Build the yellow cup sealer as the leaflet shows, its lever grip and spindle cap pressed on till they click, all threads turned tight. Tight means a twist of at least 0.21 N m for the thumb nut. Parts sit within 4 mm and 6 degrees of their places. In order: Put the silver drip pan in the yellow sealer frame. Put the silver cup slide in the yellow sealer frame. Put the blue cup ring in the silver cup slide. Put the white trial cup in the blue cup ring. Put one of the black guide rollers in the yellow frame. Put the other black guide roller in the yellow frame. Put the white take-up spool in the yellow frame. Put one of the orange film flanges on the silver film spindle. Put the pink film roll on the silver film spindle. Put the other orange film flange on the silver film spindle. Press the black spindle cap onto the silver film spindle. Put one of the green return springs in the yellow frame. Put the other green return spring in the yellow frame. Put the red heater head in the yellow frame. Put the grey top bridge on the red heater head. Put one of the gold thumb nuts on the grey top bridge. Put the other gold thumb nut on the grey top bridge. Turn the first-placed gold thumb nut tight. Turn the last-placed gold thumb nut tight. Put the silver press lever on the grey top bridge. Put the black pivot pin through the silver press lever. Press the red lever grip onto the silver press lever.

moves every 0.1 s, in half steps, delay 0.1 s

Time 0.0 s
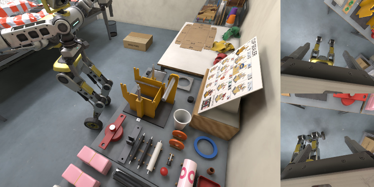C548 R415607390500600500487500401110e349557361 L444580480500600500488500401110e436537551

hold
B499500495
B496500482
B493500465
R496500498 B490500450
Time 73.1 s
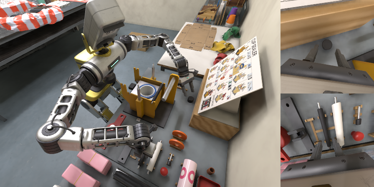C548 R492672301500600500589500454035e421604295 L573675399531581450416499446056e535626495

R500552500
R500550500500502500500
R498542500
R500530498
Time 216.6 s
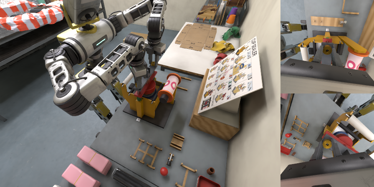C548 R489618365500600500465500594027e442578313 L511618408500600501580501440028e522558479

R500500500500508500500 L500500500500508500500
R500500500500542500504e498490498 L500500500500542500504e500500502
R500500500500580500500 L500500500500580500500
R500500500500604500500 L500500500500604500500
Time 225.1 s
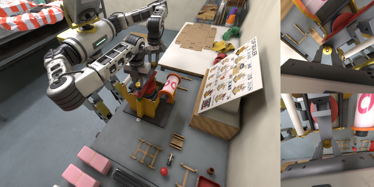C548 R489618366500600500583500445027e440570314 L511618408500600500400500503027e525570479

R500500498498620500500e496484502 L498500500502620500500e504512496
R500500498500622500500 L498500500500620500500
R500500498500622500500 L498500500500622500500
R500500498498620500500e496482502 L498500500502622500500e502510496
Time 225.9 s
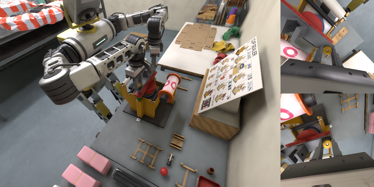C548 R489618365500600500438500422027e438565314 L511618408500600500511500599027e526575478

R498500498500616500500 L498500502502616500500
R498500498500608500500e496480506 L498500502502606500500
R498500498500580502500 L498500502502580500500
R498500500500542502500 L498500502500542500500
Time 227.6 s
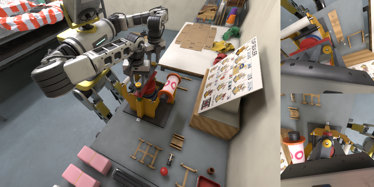C548 R489614365500600500401500511039e436558316 L511614408500600500590500543039e526575477

R504486492498476498500 L502486500500484500500e494470502
R507492482498466496500 L502492500500474500500e494472504
R513500465496452496500 L504494500500460500500
R520510447496438496500 L510496500500446500500
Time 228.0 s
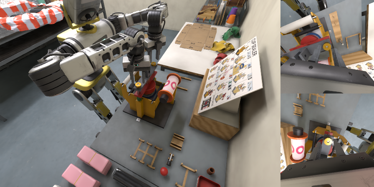C548 R490611363502600499400502491039e435559315 L511611408500600500583500556039e525570477

R527524429494430496500e481528479 L518496501500432500500
R530536415494426494500e477530477 L522496503500420500500
R534546408492424494500 L528500505500410500500
R536554408490426496500 L532504507500406500500
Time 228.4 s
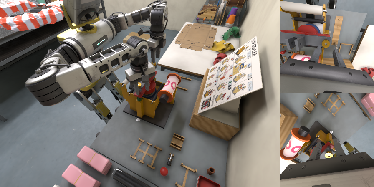C548 R496617347506600497418504443039e431566310 L515610409500600500543500590039e525568479

R536560414490426496500 L534512507500404500500e499498512
R535564420490426496500 L534516507500404500500e496492510
R533570423488426497493 L534522507502404500500
R533576427486424497500 L532526507500404500500
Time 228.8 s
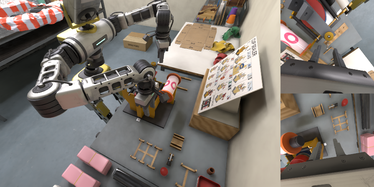C548 R504630329511599495459500409039e430575308 L522613410499600500474500596039e525568481

R533578433486422499500e510532500 L530534509500404498493
R533582437484420499500e510532502 L528540509500404498500
R533584439482418499500e512538503 L528544509500404500500
R533586439480414499500e518540505 L526550509500404500500
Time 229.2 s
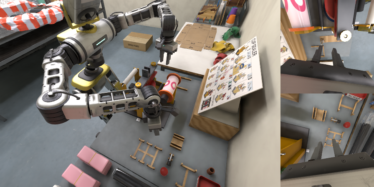C548 R510647314516598492515489402032e432583308 L529621412500600500417500556032e525570484

R534580443480416499497 L526552509500404500500
R532572447480422499500 L524556509500404500500
R526562451480430501497 L524560511500404500500e502518506
R522550459484442501497 L524562511500404500500
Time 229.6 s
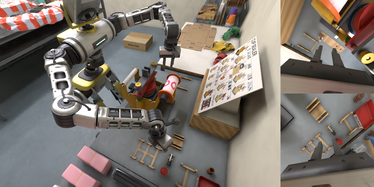C548 R516662303521597489562478424032e435589309 L534631413500600500400500497032e525574485

R519538469488456501497 L526560509500408500500
R515526479490468500500 L524556509500416500500
R509514488494480500500 L520548507500428498500
R504506494 L516542507500440498500e500510502
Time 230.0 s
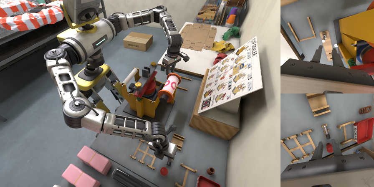C548 R520671295524596487585473454029e440596313 L539645416499600501428500431032e526580485

L512532505500454500500
L510522504500468500500
L506514502500480500500
hold
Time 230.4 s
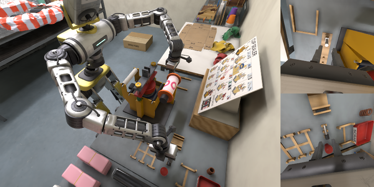C548 R521672295524596487585473456029e440596313 L542651417500600501451500413032e526581485

hold
hold
hold
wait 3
L500520500
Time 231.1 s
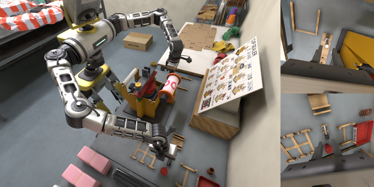C548 R521672295524596487585473455029e440596312 L542652417500600501454500411032e526581485

L500542502498498500500
L500552502
L500550502500498500500
L500542500
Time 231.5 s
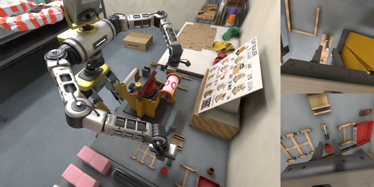C548 R521672295524596487585473455029e440596312 L542661417500600500455500411032e526586484

L500532500
L500516500
hold
hold
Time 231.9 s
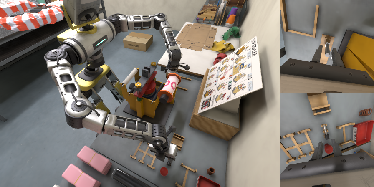C548 R521672295524596487585473455029e440596312 L542665417500600500455500411032e526588484

L500500500500500500468
hold
hold
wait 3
L500474500
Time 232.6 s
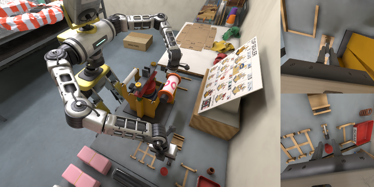C548 R521672295524596487585473455029e440596312 L542665417500600500455500411013e526588484

Re498500500 L500444500e498468510
L494414494496500498500e497454516
Re498496500 L484402491494500498500
L475394487494500498500
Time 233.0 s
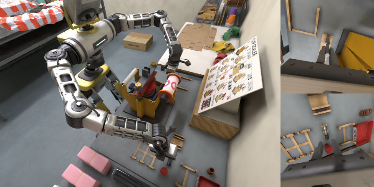C548 R521672295524596487585473455029e439596312 L541653416500600498455499411013e526580487

L469394485494500496500
L467396483492502496500
L465394481492502498500
L465394481494500498500
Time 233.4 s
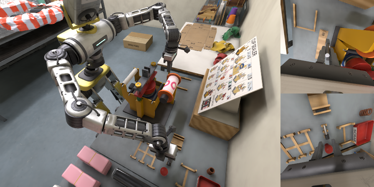C548 R521672295524596487585473455029e440596313 L535630413503600493454495411013e524571489

L465394481494500498500e490450494
L463394482494502498500
L461396482492502498500
L455400476492500496500
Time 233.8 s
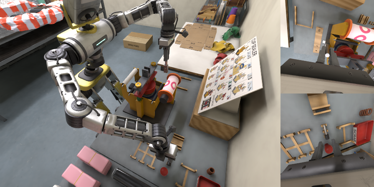C548 R521672295524596487585473455029e440595313 L527607409504599488454492412013e522561487

L449404470492500496500
L438416463492502496500e483450471
L428432457490502496500
L420454449490500496500
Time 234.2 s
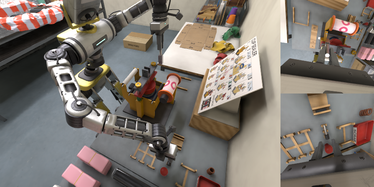C548 R521672295524596487585473455029e440595313 L515588402507598482453487413013e519551481

L418476447490500496500
L434496457490502496500
L457508472492502498500
L479508487
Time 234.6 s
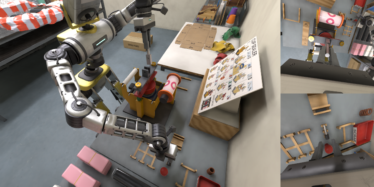C548 R521672295524596487585473455029e440595313 L501584393509597476452483414013e517547474

L494502494498500500500
hold
hold
hold
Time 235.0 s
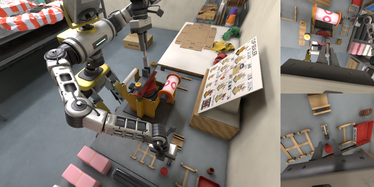C548 R521672295524596487585473455029e440595313 L498585391509596474452482414013e516547472

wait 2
L500504502498498500500
L498510502498498502500
L498512502500498502500
L500510500
L502506502e498496506
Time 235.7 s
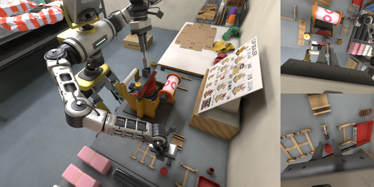C548 R521672295524596487585473455029e440595313 L498587392509596474453481414013e517548473

L502502506
L500500504502500498500
L498502498508498496500
L494506490518496491500
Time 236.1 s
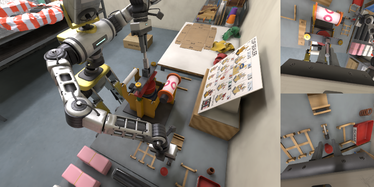C548 R521672295524596487585473455029e440595313 L498588392509596474453481414013e516547472

L491510484524494489500
L493516486520496489500
L496520490514496491500
L498522494
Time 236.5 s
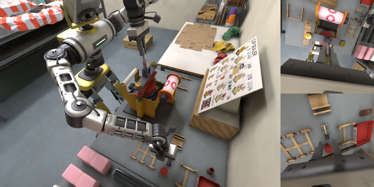C548 R521672295524596487585473455029e440595313 L497591389517598488455497411013e513544462

L498522498
L500518500
L500512500
L496506500
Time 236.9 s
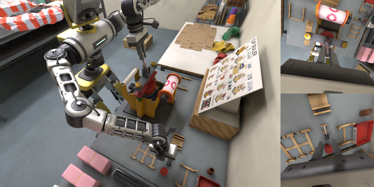C548 R521672295524596487585473455029e440595313 L497595389518598490456499410013e514545461

L492504502
L496502502502500502500
L502502500504500508500
L510506496509500518500
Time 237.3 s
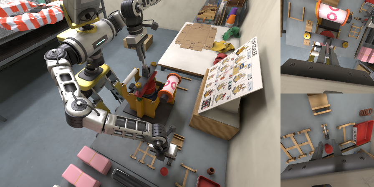C548 R521672295524596487585473455029e440595313 L496596389517598491456499410013e514546460

L516510491513500523500
L516516491513500521500
L512518494509502518500
L508510498504500510500
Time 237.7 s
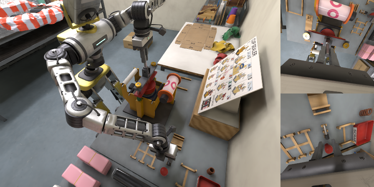C548 R521672295524596487585473455029e440595313 L499599387502600499456500410013e517551457

hold
hold
L500502500500500500517
hold
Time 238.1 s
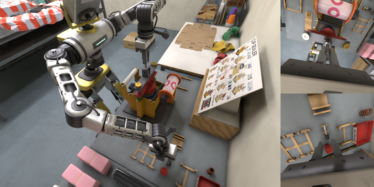C548 R521672295524596487585473455029e440595313 L500599387499600500456500410015e517552457

hold
hold
R500502500 L504498498
R504520498 L520490489
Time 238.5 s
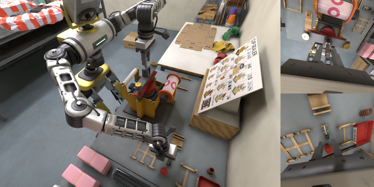C548 R521672295524596487585473455029e440595313 L500600387499600500456500410030e517552457

R510538496 L535482483
R512548494 L539480486500502498500e494494494
R512548494 L536484498498504498500e498494508
R510540496 L531488519492512498500e509500534
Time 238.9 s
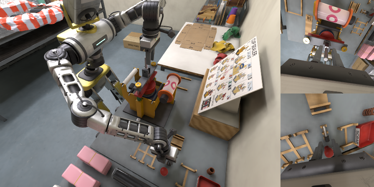C548 R522680294524596488585473455029e444602317 L507596384500600500455500411030e516551456

R508530498 L532492537486522499500
R506514498 L530492557478534495500
R502504498 L529492575474542493500
L524494589472546489500
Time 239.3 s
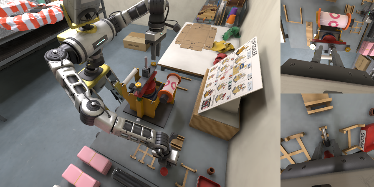C548 R524685293524596488585473455029e447605320 L513594394501599487439490422030e521555474

L514496595469546487500
L502498596471546483500e482546645
L492498596471546481540e464548644
L484500597471546479540
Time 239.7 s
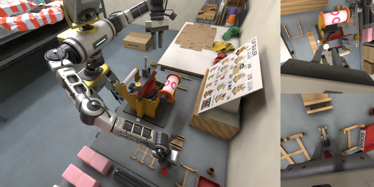C548 R524685293524596487585473455029e447605320 L515594414503594465415484450030e517566505

L482502597471544477540
L482502589475538477519
L483500577479534477500
L489500561483526481500
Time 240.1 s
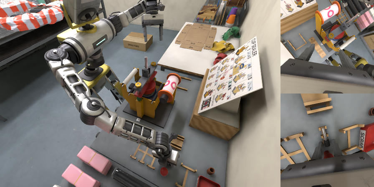C548 R524685293524596487585473455029e447605320 L511594433505584445402493481080e500578531

L494500542488516489500
L499500522494508494500
hold
L500500500
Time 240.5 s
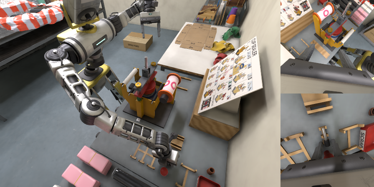C548 R524685293524596487585473455029e447605320 L510594441505578438400500492080e491582538

hold
R500500500500500498471
hold
hold
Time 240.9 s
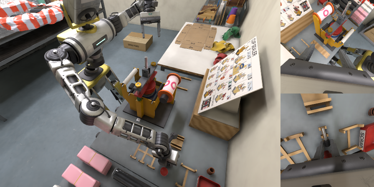C548 R524685293525596487585472455016e446605319 L510594441505579438400500492080e492582538

hold
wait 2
R500480502
R498460504
R493444514
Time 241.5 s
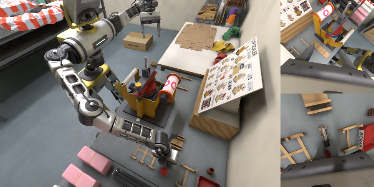C548 R524681293525596487585472455016e445602317 L510594441505579438400500492080e492582538

R483440531
R478428543e461444466
R472416551500500502500e461440470
R470410555e463440476
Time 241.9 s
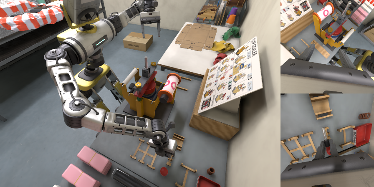C548 R520668300526596487585471456016e439594312 L510594441505579438400500492080e492582538

R472410555
R472412555
R472412557
R472412559
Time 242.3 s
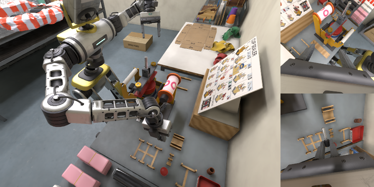C548 R513647314525596487585472456016e430581307 L510594441505579438400500492080e492582538

R470412559
R471414561e486456501
R471416565e490454504
R471420569
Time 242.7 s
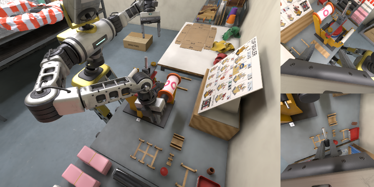C548 R507628327525596487585472456016e426572307 L510594441505579438400500492080e492582538

R469424571
R467432577
R465440584
R466452590
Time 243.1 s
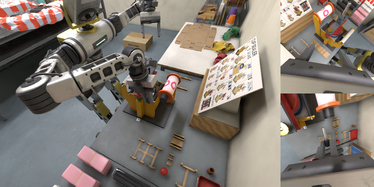C548 R500613343525596487585472456016e427565309 L510594441505579438400500492080e492582538

R466466594e523462521
R468488595e531466525
R472506591e537478526
R483518573e537490524
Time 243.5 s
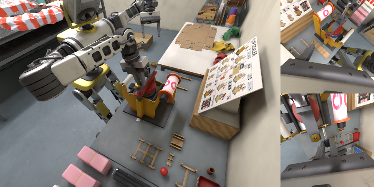C548 R493609360525596487585472456016e431559313 L510594441505579438400500492080e492582538

R492518550
R497512526
hold
hold
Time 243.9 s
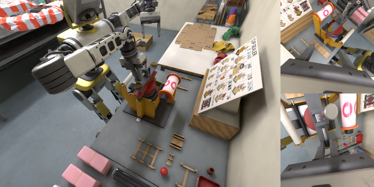C548 R491612370525596487585472455016e438557317 L510594441505579438400500492080e492582538

hold
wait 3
R504500506
R506500510
R509500514
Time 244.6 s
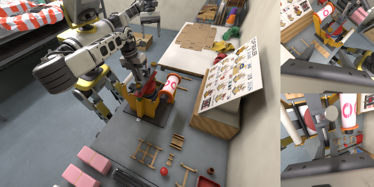C548 R492612371525596487585472456016e439557318 L510594441505579438400500492080e492582538

R507500514
R509500518
R513500523
R515502527
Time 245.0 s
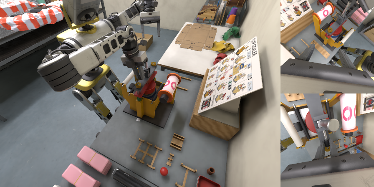C548 R494612374525596487585472455016e442557320 L510594441505579438400500492080e492582538

R513500527
R513500527
R513500525
R509500516
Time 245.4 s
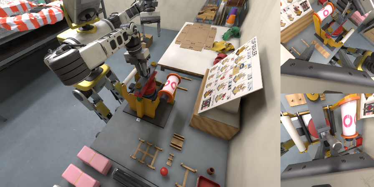C548 R497612380525596487585472455016e447556325 L510594441505579438400500492080e492582538

hold
hold
hold
R502500504502500498514
hold
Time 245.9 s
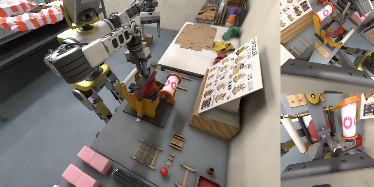C548 R497612380525596487585472455028e448556325 L510594441505579438400500492080e492582538

hold
hold
R496496490
R485484471
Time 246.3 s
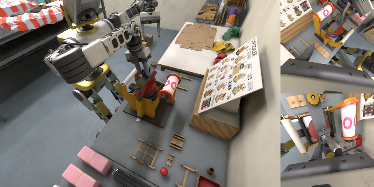C548 R497612380525596487585472455030e447556325 L510594441505579438400500492080e492582538

R478478457500502500500e457492468
R480480457502508498500
R490488454504518494500
R498494442508532490500
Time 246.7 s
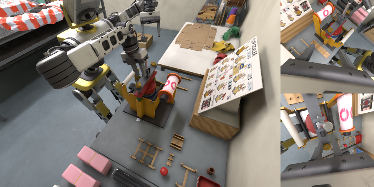C548 R493608371526596487581471450030e438556318 L510594441505579438400500492080e492582538

R503504422511540486500
R508516404513544485500
R512528395513544485500
R514538397511542486500e439536467
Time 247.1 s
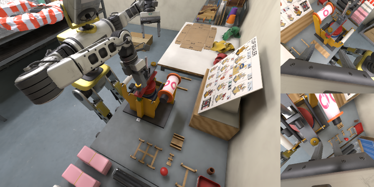C548 R495611351532594487558469425030e425563309 L510594441505579438400500492080e492582538

R516548401511538486500
R518558407511536486500
R518566413513536485517
R519570417513534485500
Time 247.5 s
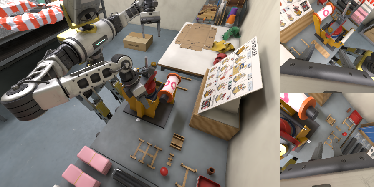C548 R499623331538591486532473409036e415572304 L510594441505579438400500492080e492582538

R519574421513532487500
R521578423513532487500
R521580425511532488500e494534496
R519580427511530488500e498528498
